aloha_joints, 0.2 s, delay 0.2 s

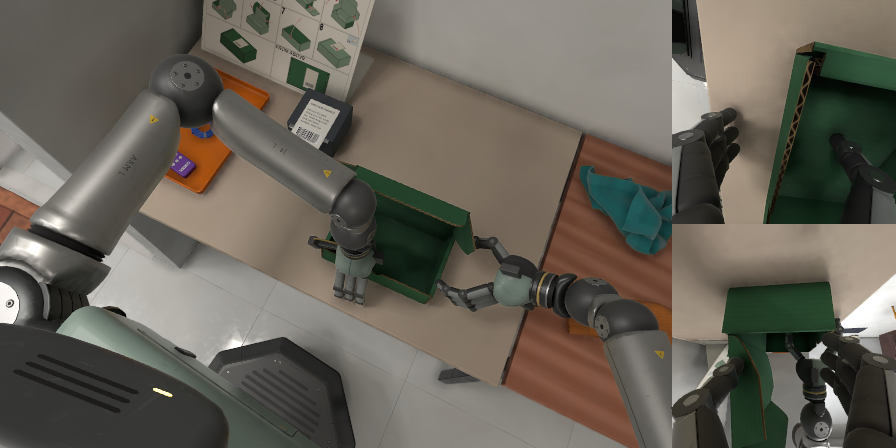R joints 95 64 -115 98 -34 43 -48, 517 -201 120, -3 81 -58, -100 -8 -6, 89, tips 0 -56 145, 23 51 146, 0 51 147, -23 50 147. L joints 93 11 -110 104 -63 -3 15, 436 -36 20, 2 -13 -99, 98 22 -1, 105, tips 0 63 145, 23 -61 147, 0 -60 147, -23 -60 147. Torso joints 681. Base. Camera 186 -109 942, 32 17 -93, 53 -85 2
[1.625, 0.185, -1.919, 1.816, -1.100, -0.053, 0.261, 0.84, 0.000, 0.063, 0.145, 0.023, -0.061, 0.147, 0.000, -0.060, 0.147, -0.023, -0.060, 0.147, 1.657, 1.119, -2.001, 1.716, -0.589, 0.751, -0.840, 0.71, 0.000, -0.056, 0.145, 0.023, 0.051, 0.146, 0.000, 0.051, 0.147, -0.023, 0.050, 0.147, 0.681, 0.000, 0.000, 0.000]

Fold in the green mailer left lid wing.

[1.598, 0.193, -1.926, 1.765, -1.082, 0.013, 0.205, 0.72, 0.000, 0.054, 0.147, 0.023, -0.060, 0.147, 0.000, -0.060, 0.147, -0.023, -0.060, 0.147, 1.595, 1.168, -1.951, 1.981, -0.391, 0.345, -0.507, 0.72, 0.000, -0.056, 0.145, 0.023, 0.054, 0.146, 0.000, 0.055, 0.147, -0.023, 0.054, 0.147, 0.679, 0.000, 0.000, 0.000]
